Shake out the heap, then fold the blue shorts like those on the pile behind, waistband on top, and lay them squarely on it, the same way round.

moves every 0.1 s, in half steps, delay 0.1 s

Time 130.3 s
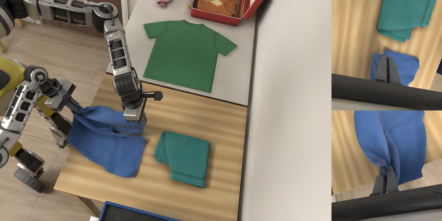C560 R437737374553584487458512410004e376718322 L499724357526596494480499402003e464669428

R493512466519532491500 L486518451500504497500
R491512467519532491500 L488518452500506497500
R491512467519530491500 L489518451499506496500
R493516470519528491500 L491524457499502496500
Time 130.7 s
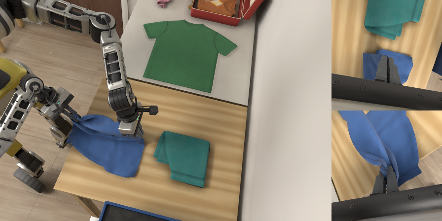C560 R435739367555582486440527425004e367723319 L497727346528596493476500403003e461672418

R494520477519528491500 L491530464498500494500
R495520479519526489500 L491534467498500494500
R494520477519526489500 L491536467498500494500
R494520477519526489500 L493534466498500494500
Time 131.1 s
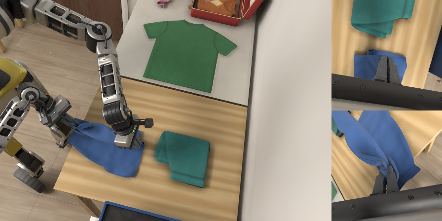C560 R434743362558580486429542443004e358726317 L494734338531595492476500403003e458675411

R495522479517526490500 L493534466498500494500
R495522479517526490500 L491534467498500494500
R494520477517526490500 L491534467498500494500
R494520477520526490500 L491534467498500494500
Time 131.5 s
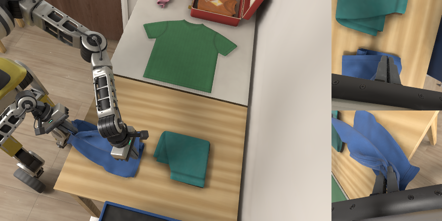C560 R433748357562577485424554464004e349729318 L493742331535593491476500403003e453679403

R495520479517524490500 L492532469
R497512485510516493500 L496518481
L498506494499502498500
hold
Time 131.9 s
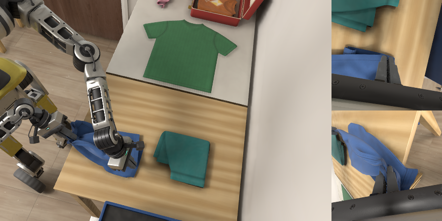C560 R432751353564575484423561481004e344730318 L491747325537592491476500403003e450681398

hold
hold
hold
R500500503
hold
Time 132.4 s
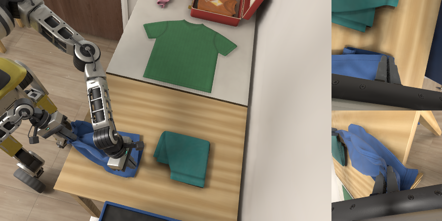C560 R432751353564575484423561480004e344730318 L491747326538592490475500403003e450681398

hold
hold
R502494513494490505500 L503490518501500502500e516488518
R503490525487480509500 L506480535501500504500
R503488532485476511500 L508476546502500506500
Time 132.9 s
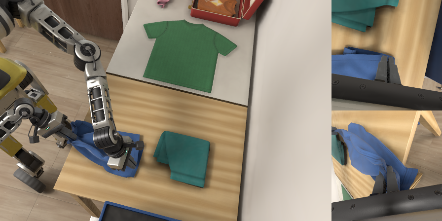C560 R432750355563576484423558474004e347730319 L492746328537592491475500403003e453680403

R503488532485476511500 L506476545502500506500
R504488529483476510500 L505474544502500506500
R504488529483476510500 L506476543502498506500
R504488529483476510500e541488505 L507476544502498506500
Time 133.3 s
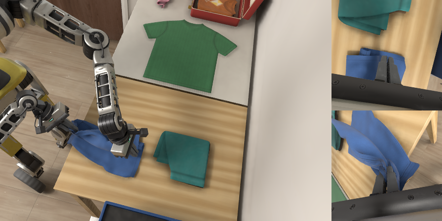C560 R433748362560579486425548454004e355729321 L493740338533594491475500403003e458677413

R504488529483476510500 L505476544502500506500
R504488529483476510500 L505476544
R504490529483476510500 L506478543501500504500
R504492526484474509500 L509484543499500506500
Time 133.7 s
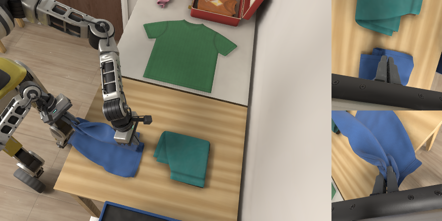C560 R434745368556581486432536436004e363726323 L494735347530595492476500403003e462675422

R503496525485472506500 L509490543496500505500e511490549
R504498522485472506500 L509494543494498502500
R504496522485470506500 L509492543494498502500
R504496522485470506500 L509492543494498502500
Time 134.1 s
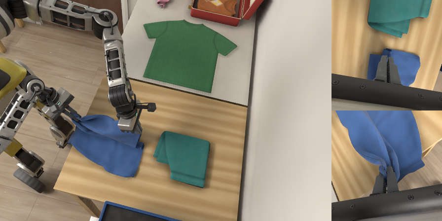C560 R435744374555583487446524419004e369724324 L496733357527596489476496403003e464674434

R504498522484472505500e527482500 L509494543494498502500
R504498522484472505500 L509494543495498504500
R505498524485470506500 L511492542495500504500
R502498523483470507500 L509492543494500502500
